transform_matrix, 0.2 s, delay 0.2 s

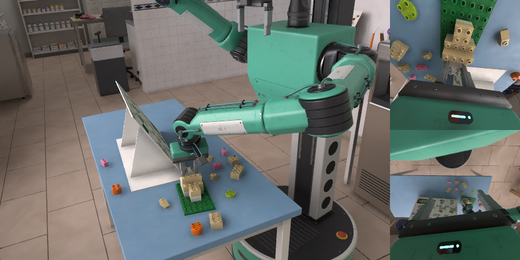R 260 -5 467, 0 0 -100, 0 100 0, 110. L 561 23 66, -12 -29 -95, 93 -36 0, 30. Base. Camera 1025 807 645, -48 -76 -43, -83 56 -6
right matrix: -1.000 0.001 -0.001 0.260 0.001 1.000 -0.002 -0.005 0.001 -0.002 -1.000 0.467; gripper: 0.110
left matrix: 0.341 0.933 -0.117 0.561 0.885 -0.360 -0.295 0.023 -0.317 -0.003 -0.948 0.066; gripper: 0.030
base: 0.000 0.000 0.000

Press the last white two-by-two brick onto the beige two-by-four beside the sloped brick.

right matrix: -1.000 0.001 -0.002 0.260 0.001 1.000 -0.002 -0.004 0.002 -0.002 -1.000 0.467
left matrix: 0.341 0.933 -0.118 0.561 0.885 -0.360 -0.295 0.023 -0.318 -0.004 -0.948 0.066; gripper: 0.041
